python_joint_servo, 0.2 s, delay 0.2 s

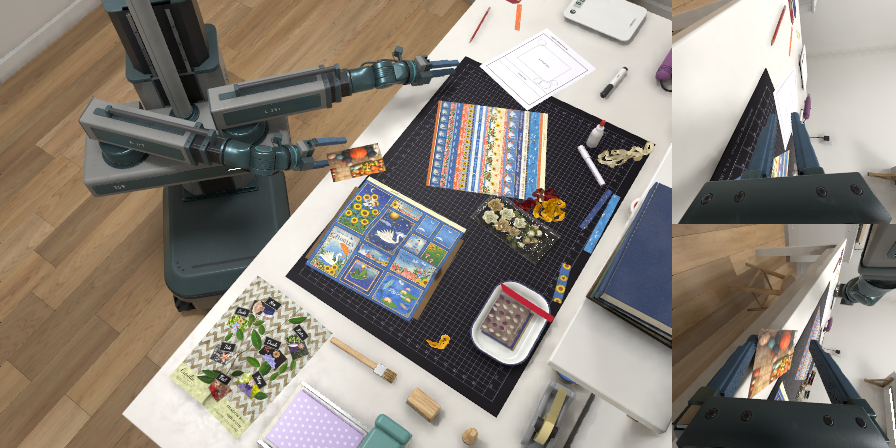R joints -63 19 21 55 -51 24, 181 425 784, -28 85 -45, -15 43 89, 76. L joints 94 9 9 -28 -19 -60, -29 811 821, -22 93 -29, -8 28 96, 20. Torso joints 403. Camera 1182 332 2179, -48 3 -87, 16 99 -5
right.servo_j([-1.102, 0.019, 0.021, 0.955, -0.894, 0.411])
right.gripper.move(0.076)
left.servo_j([1.637, 0.009, 0.009, -0.485, -0.337, -1.048])
left.gripper.move(0.020)
torso.move(0.403)

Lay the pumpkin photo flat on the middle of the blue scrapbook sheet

right.servo_j([-1.103, 0.020, 0.022, 0.953, -0.894, 0.413])
right.gripper.move(0.039)
